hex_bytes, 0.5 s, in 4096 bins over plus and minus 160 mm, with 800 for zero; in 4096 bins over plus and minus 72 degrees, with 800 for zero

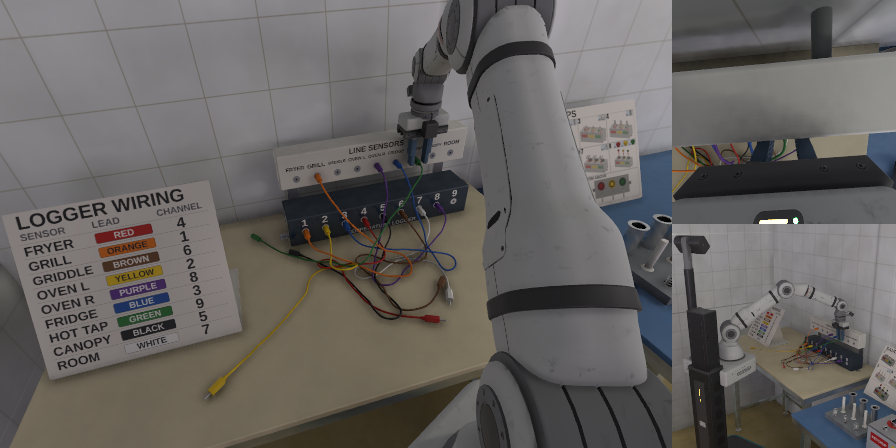R 188 394 816, -3 100 7, 96 1 27, 27. Base. Camera 568, -3 58 81, 100 5 0

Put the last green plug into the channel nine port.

7BF5A06197FB7EA7B2C24800800800
